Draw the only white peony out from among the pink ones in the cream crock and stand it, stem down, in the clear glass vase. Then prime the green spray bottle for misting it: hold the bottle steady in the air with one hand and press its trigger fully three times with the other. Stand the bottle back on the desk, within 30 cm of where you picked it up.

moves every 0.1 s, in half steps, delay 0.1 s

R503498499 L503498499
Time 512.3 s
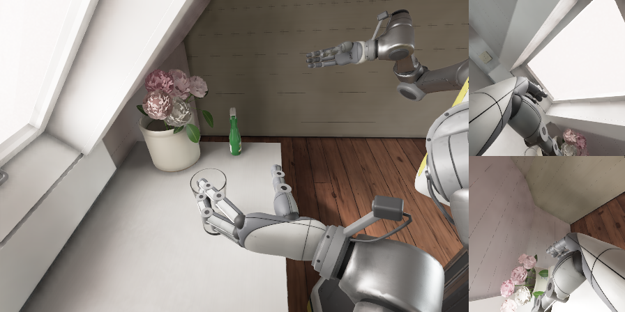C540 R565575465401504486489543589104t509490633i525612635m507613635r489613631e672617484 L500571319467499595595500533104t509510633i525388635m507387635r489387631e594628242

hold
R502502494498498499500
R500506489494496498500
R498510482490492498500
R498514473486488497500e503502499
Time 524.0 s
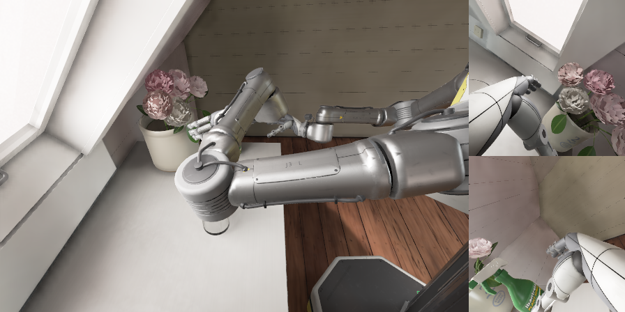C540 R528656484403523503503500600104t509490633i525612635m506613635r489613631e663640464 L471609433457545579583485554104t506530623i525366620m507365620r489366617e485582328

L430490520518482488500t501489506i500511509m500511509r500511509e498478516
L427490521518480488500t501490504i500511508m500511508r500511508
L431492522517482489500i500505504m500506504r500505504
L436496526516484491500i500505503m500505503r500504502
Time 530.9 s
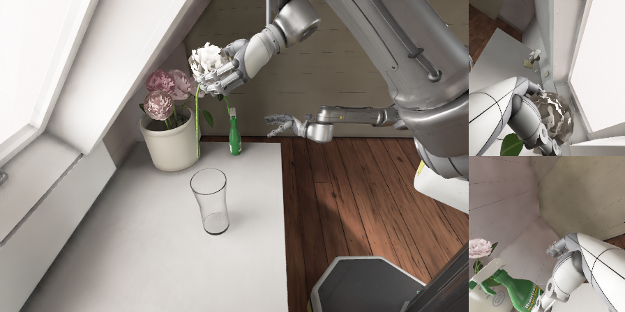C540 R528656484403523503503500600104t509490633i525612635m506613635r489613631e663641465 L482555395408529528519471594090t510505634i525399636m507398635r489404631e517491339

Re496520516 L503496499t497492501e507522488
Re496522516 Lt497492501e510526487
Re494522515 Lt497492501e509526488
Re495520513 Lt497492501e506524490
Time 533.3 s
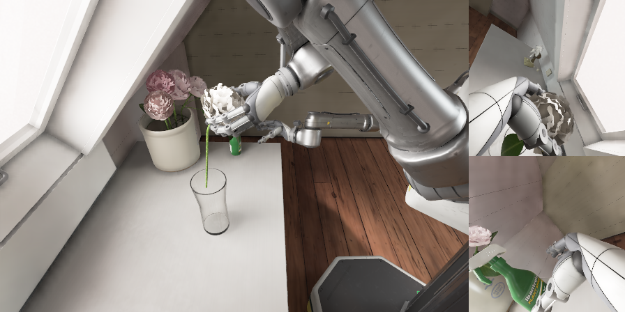C540 R516665485403523497497499600104t509490633i525612635m506613635r489613631e652648467 L489576380410528532525473593090t510505634i525399636m507398635r489404631e513505336

R480516503498498499500 L516574502500492506500t497492501
R485514500498498499500 L518572503502492507500t497492501e492548591
R487508499500498500500 L516572502502492507500t497492501e505542597
R490506498 L516572502502492507500t497492501e509546596
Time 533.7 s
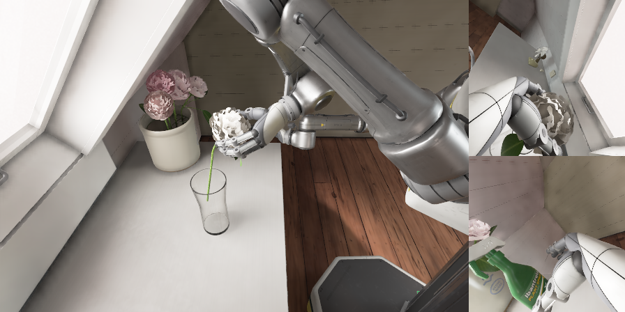C540 R512669485403524495495500600104t509490633i525612635m506613635r489613631e648648467 L492592381406522527521473594090t510505634i525399636m507398635r489404631e512514356

R494502500 L516572502502492507500t497492501e502560587
R497502501501498498500 L514572501502490507500t497492501e494572575
R498500499 L513572501502490507500t497492501
R501498498500500500500 L513568501502492507500t497492501
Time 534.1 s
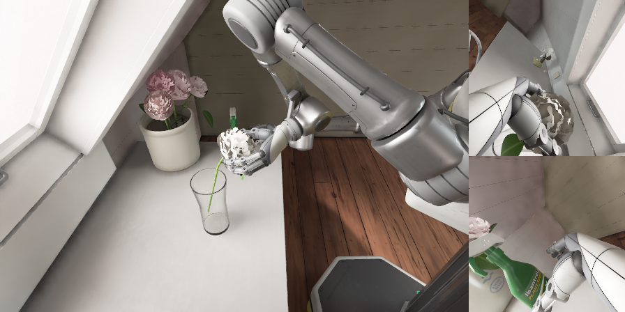C540 R510670485403524494494500600104t509490633i525612635m506613635r489613631e647648467 L494607381403516521516474595090t510505634i525399635m507398635r489404631e512528373

L513556501502494507500t497492501
L511540500502496505500t497492501e511540539
L507520498t497492501e513514522
L503504499t497492501e506500507
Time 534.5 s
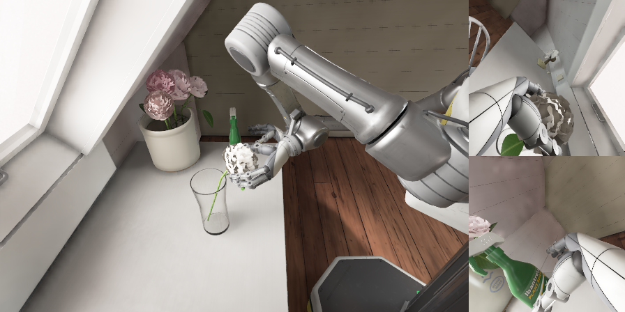C540 R510670485403524494494500600104t509490633i525612635m506613635r489613631e647648467 L496618382402511517513473595090t510505634i525399635m507398635r489404631e513538381

R501498498 Lt497492501
Lt497492501
L501498498t497492501
Lt497492501
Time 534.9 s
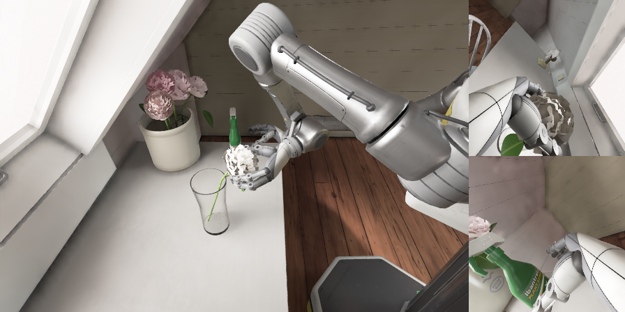C540 R510670485403524494494500600104t509490633i525612635m506613635r489613631e647648466 L496618382402511517513473595090t510505634i525399635m507398635r489404631e513537381

Lt497492501
R501498498 L501496498t497492501
Lt497492501
Lt497492501
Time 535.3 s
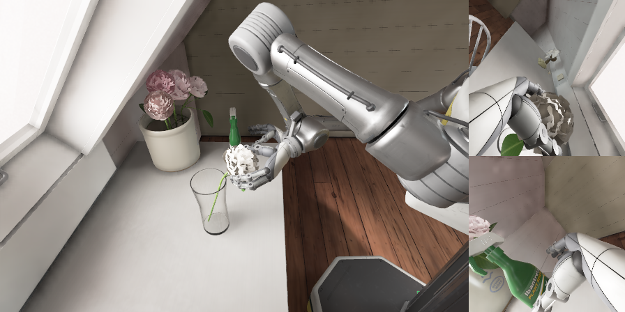C540 R510670485403524494494500600104t509490633i525612635m506613635r489613631e647648466 L496618382402511517513473595090t510505634i525399635m507398635r489404631e513537381

Lt497492501
R501498498 Lt497493501
R490500498 Lt499497500i500502500m500502500
R472506495 Lt500501500i500499500m500499500r500499500
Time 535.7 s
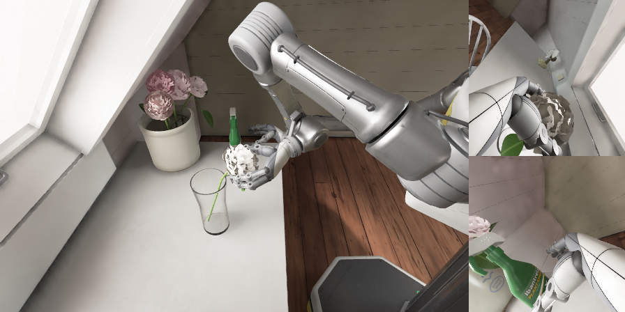C540 R509670485403524494494500600104t509490633i525612635m506613635r489613631e646648466 L496618382402511517513473595091t510505634i525399635m507398635r489404631e513537381

R457510494
R451510494 Li500499500m500499500
R450510495 Lt500500501i500499500m500499500r500499500
R450510495 Lt500501500i500498500m500498500r500498500
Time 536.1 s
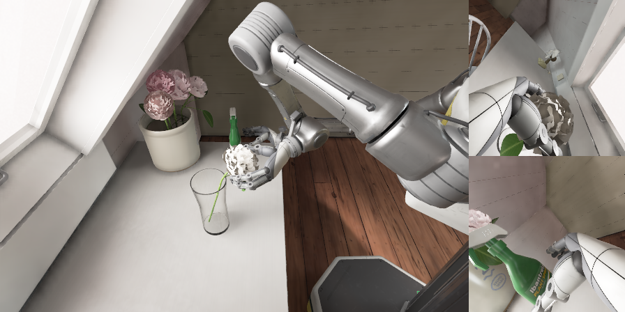C540 R501672485403524494494500600104t509490633i525612635m506613635r489613631e636648463 L496618382402512517513473595094t509507634i525397635m507396635r489403631e513537381

R455508495 Lt499505499i500494500m500494500r500494500
R463506496 Lt499510496i499489498m500488499r500488500
R477504498 Lt499511494i499488496m500488497r500482497
R492500499 Lt499511494i500489495m500489495r500484496
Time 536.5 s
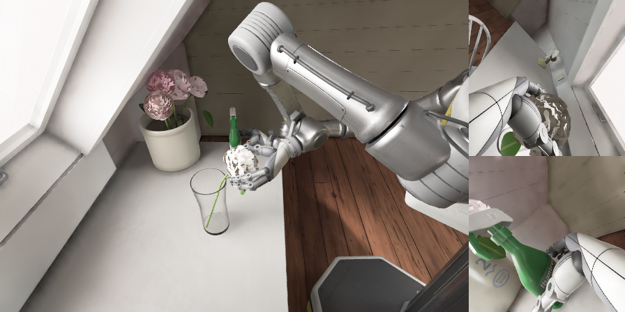C540 R491675484403524494494500600104t509490633i525612635m506613635r489613631e627647459 L496618382402512517513473595104t508516630i525385633m507384634r489389631e513537381

Lt499505497r500489495
Lt500501499
Lt500498500
R501498498 L501500498t500498501
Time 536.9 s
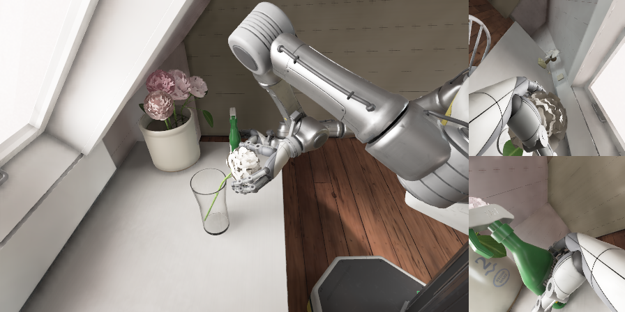C540 R491675484403524494494500600104t509490633i525612635m506613635r489613631e627646459 L496618382402511517513473595104t508520627i525379630m507378630r489378626e513537381

hold
hold
Rt500502501i500498501m500498500r500498500 L514480492
Rt501505501i500495501m500495500r500495500 L526462484
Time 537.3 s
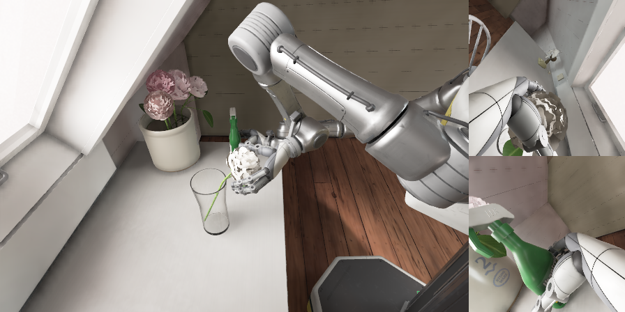C540 R491675484403524494494500600104t509490633i525612635m506613635r489613631e627646459 L496618381402512517513473595104t508519628i525379630m507378630r489378626e513536381

Rt501506500i500496500m500495500r500495500 L537444478e533442498
Rt501505500i500499499m500495500r500495500 L542432476500498500500e546428497
Rt501504500i500507498m500495500r500495500 L546424488501498498500e541426484
Rt501505500m500495500r500495500 L543426504500500496500e536430475
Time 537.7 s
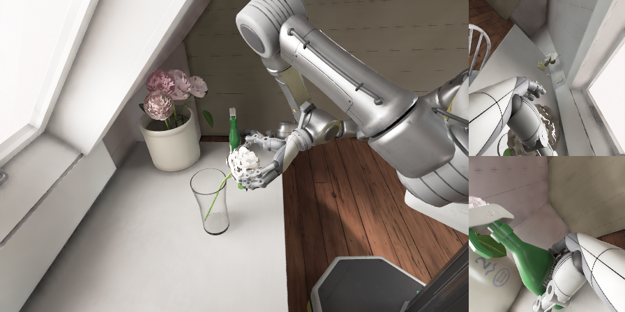C540 R491675484403524494494500600091t510498634i524605637m506605635r489606631e627646459 L505604377402512517513473595104t508519628i525379630m507378630r489378626e521522379

Rt501505500m500495500r500495500 L534436535498502493500e554426483
Rt501505500m500495500r500495500 L526446564500502489500e555438487
Rt501505500m500495500r500495500 L520458585501504487500e535460492
Rt501505500m500495500r500495500 L515470592500504485500e518482498
